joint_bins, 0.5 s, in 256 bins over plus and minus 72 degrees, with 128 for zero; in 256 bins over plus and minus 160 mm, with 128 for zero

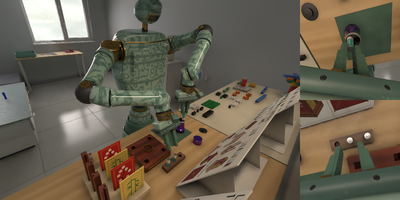R joints 67 48 -75 105 -160 88 36, 544 -237 90, 43 -2 -90, -5 -100 0, 30. L joints 119 -6 -131 87 -75 60 31, 448 -33 135, -1 -1 -100, -45 -89 1, 13. Torso joints 320. Base. Camera 824 -609 533, -67 59 -45, 66 76 1

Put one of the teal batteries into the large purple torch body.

128 128 128 128 128 128 128 69 127 127 127 128 127 127 129 0 128 128 128 128
